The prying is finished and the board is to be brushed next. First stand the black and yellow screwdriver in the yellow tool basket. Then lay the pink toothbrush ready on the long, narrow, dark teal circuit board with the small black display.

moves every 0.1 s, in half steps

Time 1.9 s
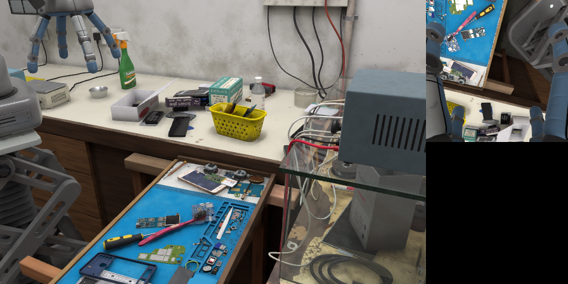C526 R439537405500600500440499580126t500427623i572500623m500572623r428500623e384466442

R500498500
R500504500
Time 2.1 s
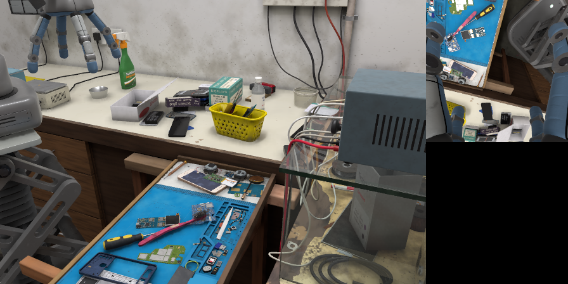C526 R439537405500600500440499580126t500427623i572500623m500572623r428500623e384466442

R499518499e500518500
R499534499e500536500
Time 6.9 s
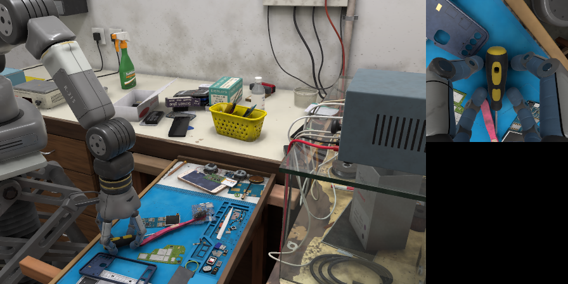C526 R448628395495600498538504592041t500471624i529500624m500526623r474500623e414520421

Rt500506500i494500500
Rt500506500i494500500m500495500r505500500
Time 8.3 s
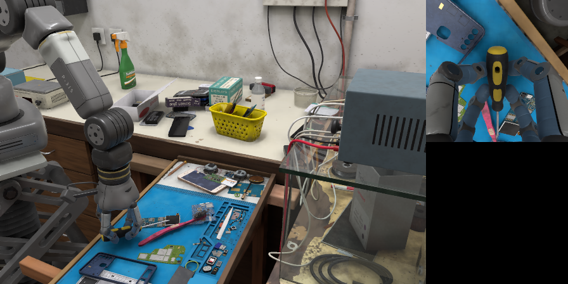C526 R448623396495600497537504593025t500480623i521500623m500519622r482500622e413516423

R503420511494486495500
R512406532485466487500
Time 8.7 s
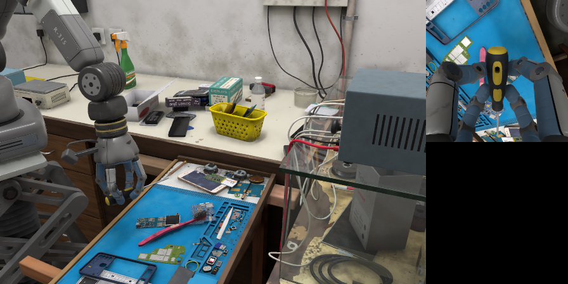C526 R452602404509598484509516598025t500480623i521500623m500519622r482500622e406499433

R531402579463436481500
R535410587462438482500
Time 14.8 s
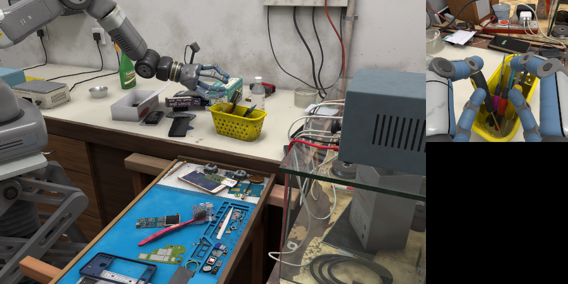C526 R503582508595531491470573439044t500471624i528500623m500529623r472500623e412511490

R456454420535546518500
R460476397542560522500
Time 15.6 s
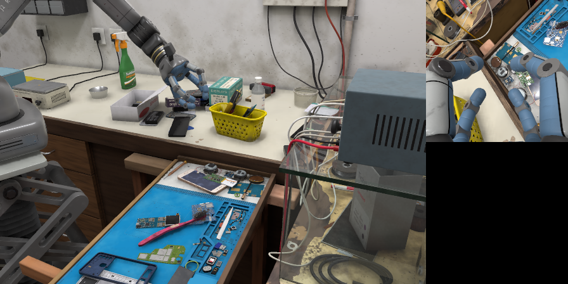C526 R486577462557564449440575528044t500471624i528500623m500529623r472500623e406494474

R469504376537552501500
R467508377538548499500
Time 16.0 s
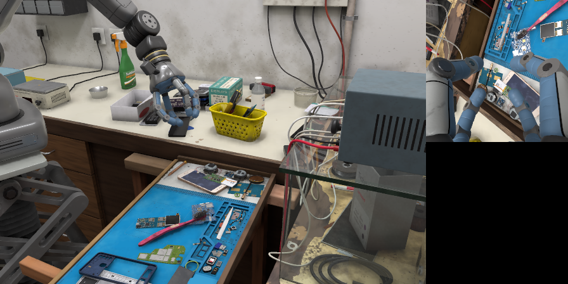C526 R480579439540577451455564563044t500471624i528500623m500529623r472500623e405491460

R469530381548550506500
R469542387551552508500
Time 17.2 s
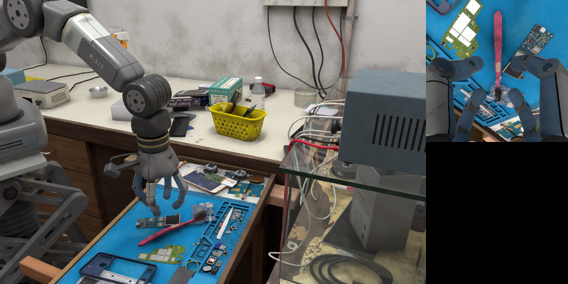C526 R470610401501600501522499598044t500471624i528500623m500529623r472500623e417518428

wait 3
R499498501
hold
hold
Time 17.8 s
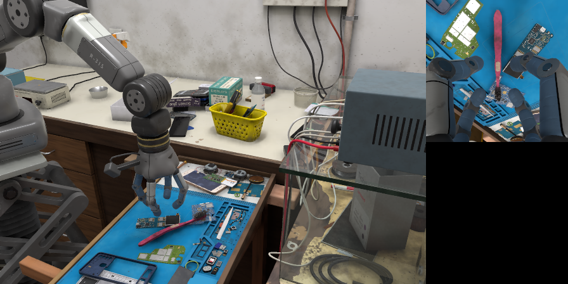C526 R470610402501600501522499598044t500471624i528500623m500529623r472500623e417518428

hold
R500520500t500506500i496500500m500495500r505500500
R499544501501500499500
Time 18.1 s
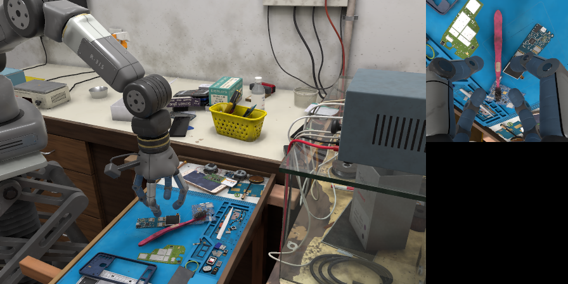C526 R470612402501600501522499598042t500472624i528500623m500528623r473500623e417519428

R499558501t500506500i496500500m500495500r505500500
R499562501t500504500i496500500m500495500r505500500
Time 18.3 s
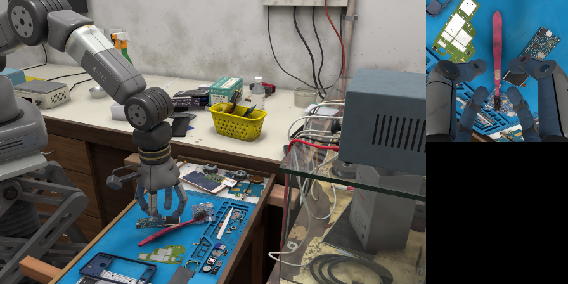C526 R470618402502600501522498598034t500477624i525500623m500524623r476500623e418523427

R499552501i496500500m500496500
R500538500t500504499i496500499m500496499r505500499
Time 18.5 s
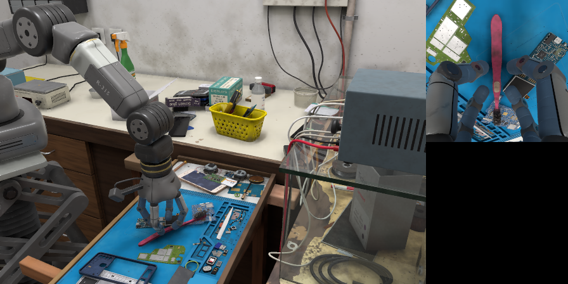C526 R470625402502600501522498598030t500479624i523500623m500522623r478500623e419527427

R500518500t500508497i490500497m500490496r511500496
R500504500t500500499i499500500m500499500r501500500
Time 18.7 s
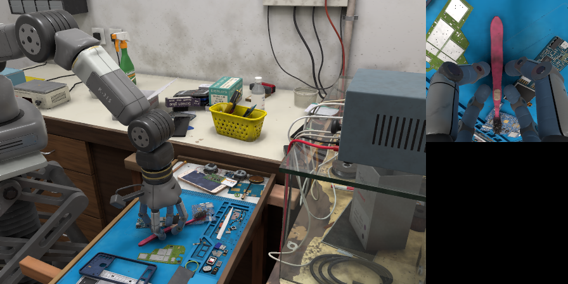C526 R470627402502600501522498598027t500480623i521500622m500520623r480500623e420529426

Rt500498501r498500501
R497498500
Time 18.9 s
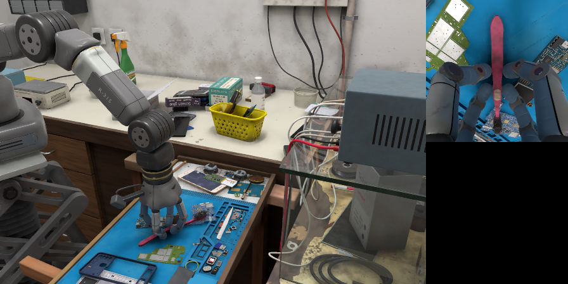C526 R470627402502600501522498598023t500482622i519500622m500518622r483500622e420529426

Rt500498501
Rt500505500i497500501m500496501r505500500
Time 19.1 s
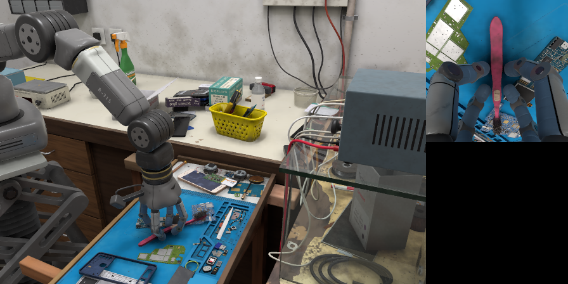C526 R470628402502600501522498598027t500480623i520500623m500520623r480500623e420529426

Rr505500500
Rt500506500i496500500m500495500r505500500
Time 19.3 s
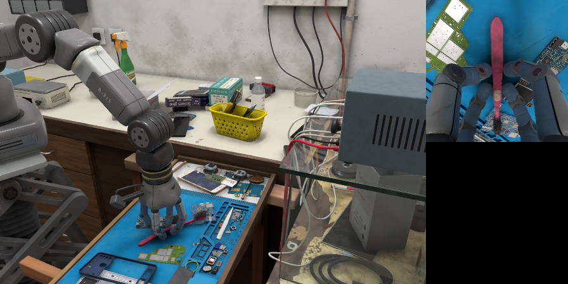C526 R470627402502600501522498598020t500484623i518500623m500517624r484500623e420529426

Rt500505500i494500500m500494500r506500500
Rt500501500i494500500m500494500r505500500
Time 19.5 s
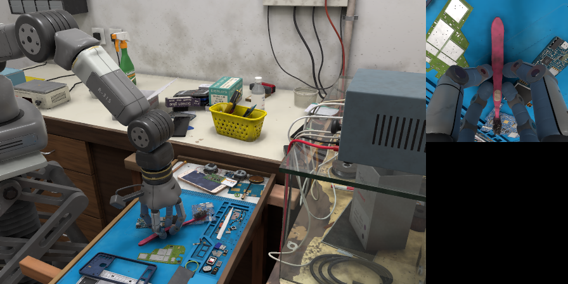C526 R470627402502600501522498598017t500485624i517500623m500516624r485500624e420529426

Ri500500499m500499499r506500499
Rt500505498i495500497m500494497r505500497
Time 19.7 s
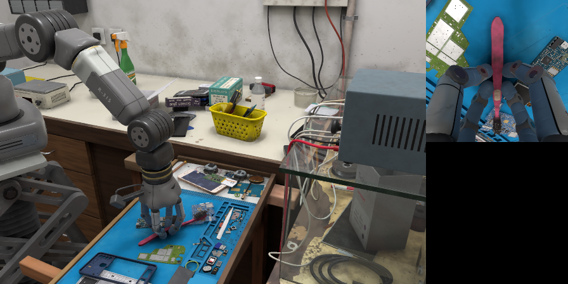C526 R470627402502600501522498598017t500485624i517500624m500515624r487500624e420529426

Rt500506497i494500496m500494496
Rm500493497
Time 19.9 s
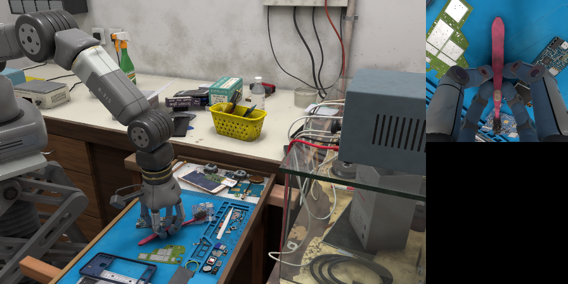C526 R470627402502600501522498598015t500487623i516500623m500514624r487500623e420529426

Rt500504498i494500498
Ri495500498
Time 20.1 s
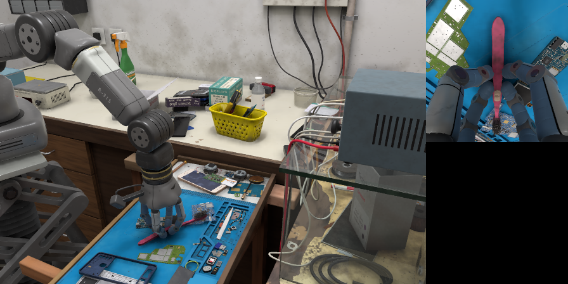C526 R470627402502600501522498598015t500487623i516500623m500514623r487500623e420529426

hold
Rr505500498
R500494500
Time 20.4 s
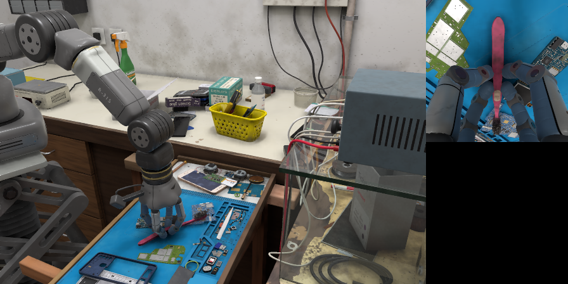C526 R470627402502600501522498598015t500486623i516500623m500514624r487500623e420529426

R500478500500512500500
R499462501500528500500
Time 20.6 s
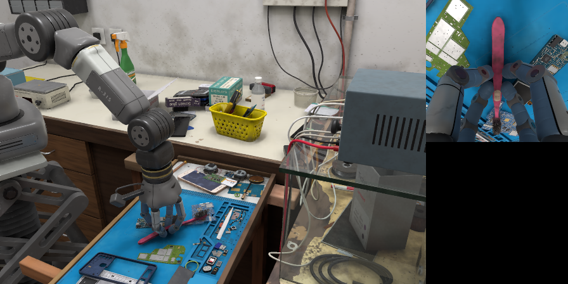C526 R470626402502600501525498597015t500486623i516500623m500514624r487500623e420528426

R497464500503558500500
R496472502503586500500
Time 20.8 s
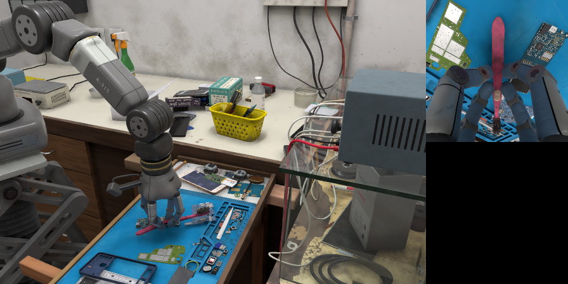C526 R470623402502600501536498593015t500486623i516500623m500514624r487500623e419525427

R497478503501598501500
R496480507501600501500
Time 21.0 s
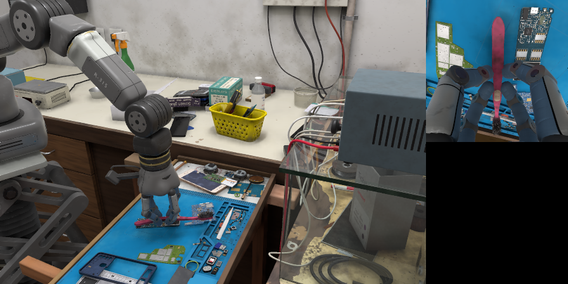C526 R470620402502600501573498569015t500486623i516500623m500514624r487500623e418523427

R495484512504602501500
R494486513503602500500
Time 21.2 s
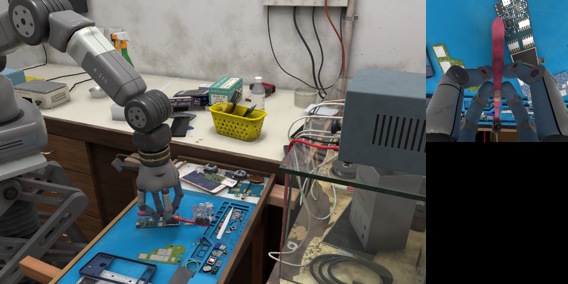C526 R469618403502600501589498546015t500486623i516500623m500514624r487500623e418521428

R493490517501602501500
R491492519501602501500
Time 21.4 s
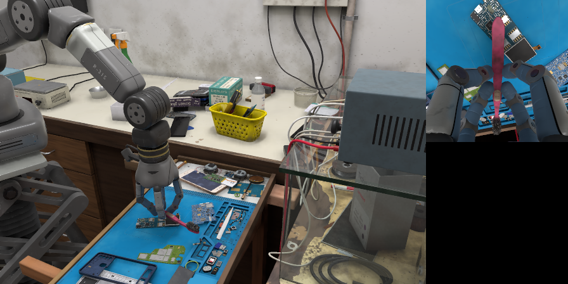C526 R469617405502600501600498510015t500486623i516500623m500514624r487500623e418519429

R491496519503602500500
R493498517503602500500
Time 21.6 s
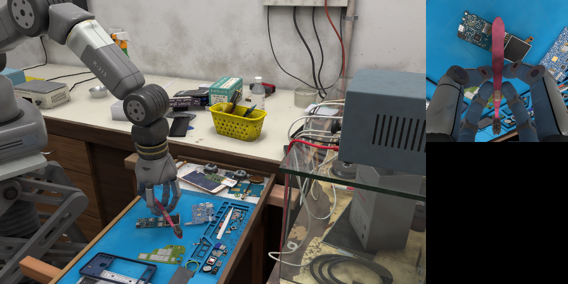C526 R468617407502600501593499463015t500486623i516500623m500514624r487500623e418518430

R493500517503602500500
R493504517501602501500
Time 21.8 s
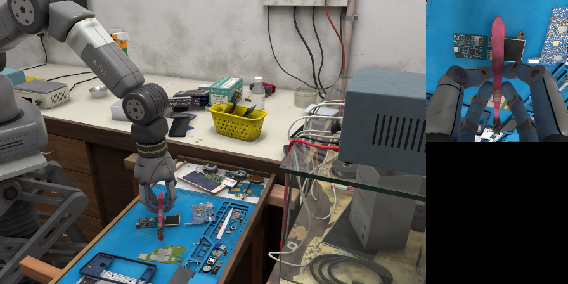C526 R467617409502600501579499438015t500486623i516500623m500514624r487500623e418517431

R491506516501602501500
R492510515503602500500
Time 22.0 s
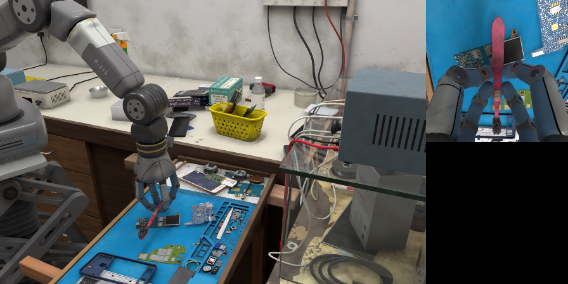C526 R466618411501600500550500414015t500486623i516500623m500514624r487500623e418516432

R495512512503602500500
R496516507503602500500
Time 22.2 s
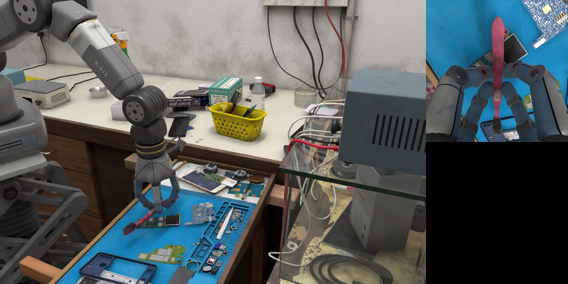C526 R466619412501600501515500401015t500486623i516500623m500514624r487500623e418517432

R497518503500602500500
R499520501500596500500
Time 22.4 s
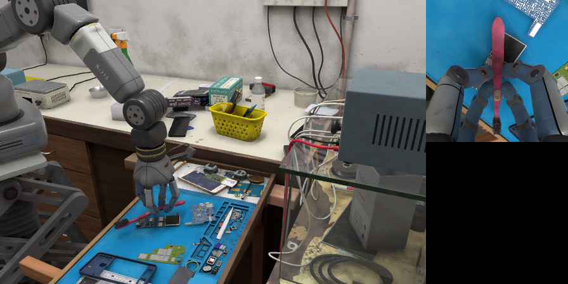C526 R465622413501600500468501405015t500486623i516500623m500514624r487500623e419518432

R499526501501566499500
R497528500501532499500
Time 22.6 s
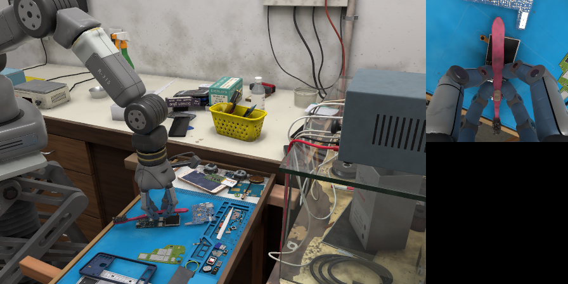C526 R465625413501600500444501417015t500486623i516500623m500514624r487500623e419520432

R499518499500512500500
hold
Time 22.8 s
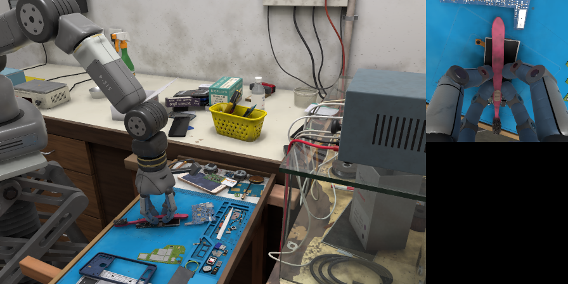C526 R465627413501600500439501420015t500486623i516500623m500514624r487500623e420521432

R499500501
hold
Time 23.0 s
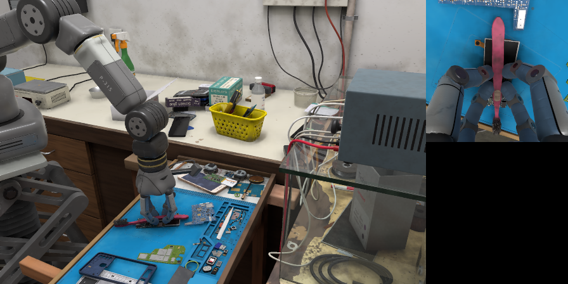C526 R465627413501600500439501420015t500486623i516500623m500514624r487500623e420522432

Rt500503499i496500498m501495498r504500498
Rt500501499i499500499m500498499r501500499
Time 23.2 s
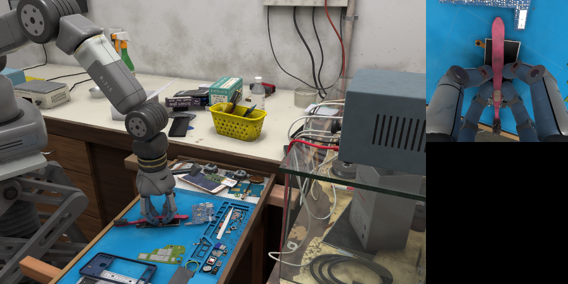C526 R465627413501600500440501420015t500486623i516500623m500514624r487500623e420522432

Rt500499500i501500500m500501500r499500500
Rt500497500i503500500m500503500r497500500
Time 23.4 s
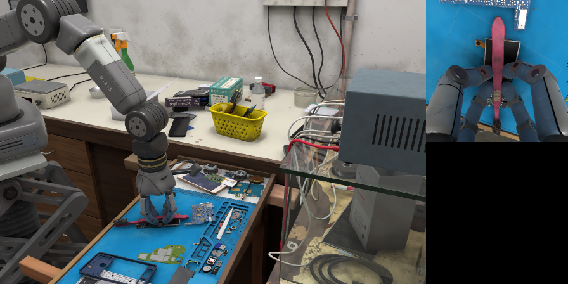C526 R465627413501600500440501420016t500486623i517500623m500515624r486500623e420522432

Rt500495500i505500500m500505500r495500500
Rt500490500i510500500m500510500r489500500
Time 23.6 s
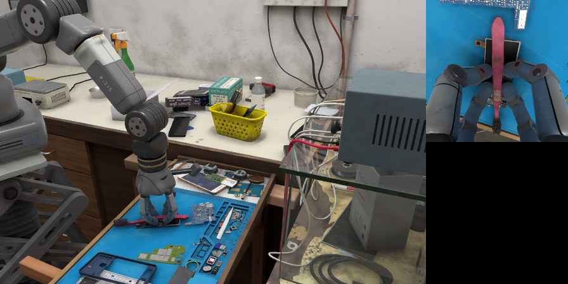C526 R465627413501600500440501420019t500484623i518500623m500516624r485500623e420522432

Ri508500500m500508500r491500500
Rt500495500i503500500m500505500r494500500
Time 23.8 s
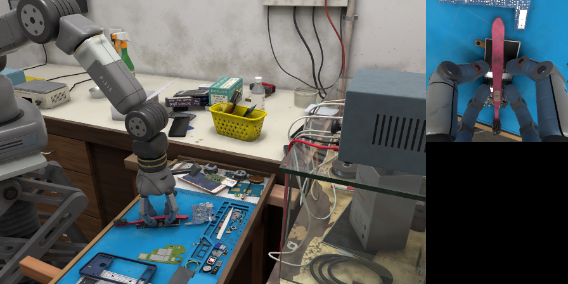C526 R465627413501600500440501420032t500477623i524500623m500522624r478500623e420522432

hold
hold
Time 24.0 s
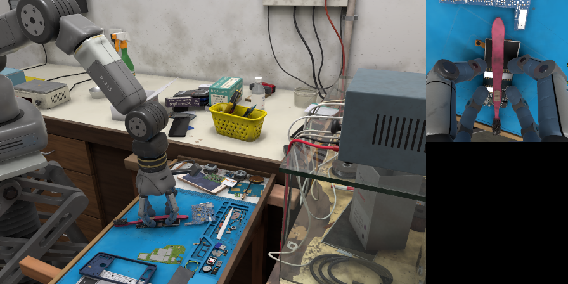C526 R465627413501600500440501420035t500476623i524500623m500524624r476500623e420522432

R499494499
R499474499
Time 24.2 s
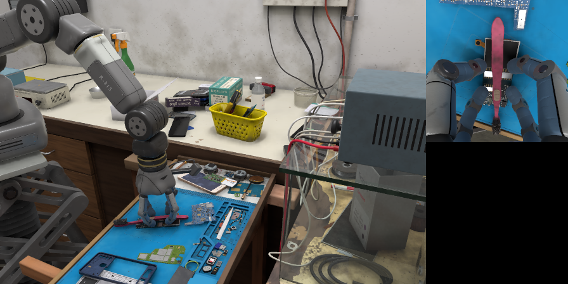C526 R465626413501600500440501420035t500476623i524500623m500524624r476500623e420521432

R499450499
R497426500
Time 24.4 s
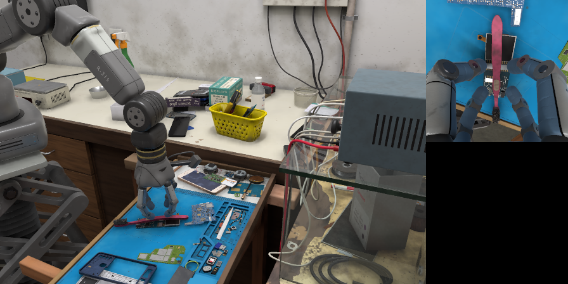C526 R465620413501600500440501420035t500476623i524500623m500524624r476500623e419518432

R497410500
R499404501
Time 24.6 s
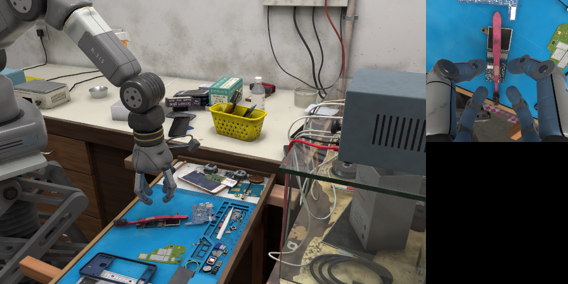C526 R465610413502600500440501420035t500476623i524500623m500524624r476500623e416512433

R499408501
R497422500
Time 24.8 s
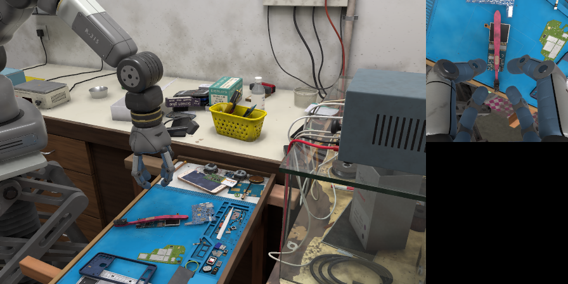C526 R465601413502600500440501420035t500476623i524500623m500524624r476500623e413506435

R499438499
R499464499
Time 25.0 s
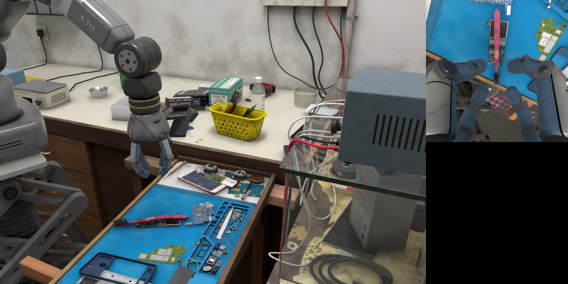C526 R465596413501600500440501420035t500476623i524500623m500524624r476500623e411503436

hold
R500498500
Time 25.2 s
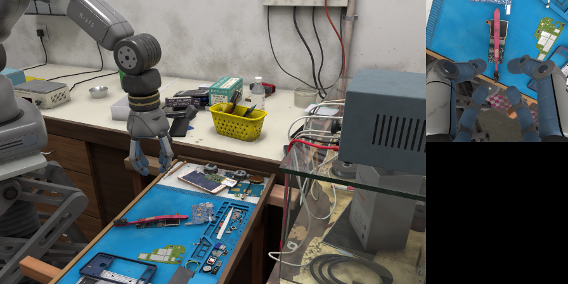C526 R465595413501600500440501420035t500476623i524500623m500524624r476500623e411502436

hold
hold
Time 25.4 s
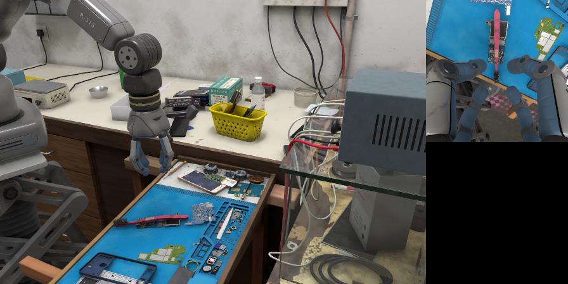C526 R465595413501600500440501420035t500476623i524500623m500524624r476500623e411502436

hold
hold
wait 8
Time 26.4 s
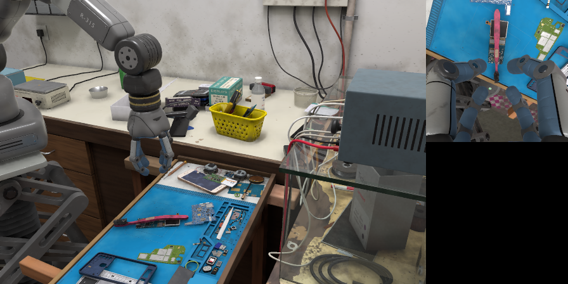C526 R465595413501600500440501420035t500476623i524500623m500524624r476500623e411502436

done
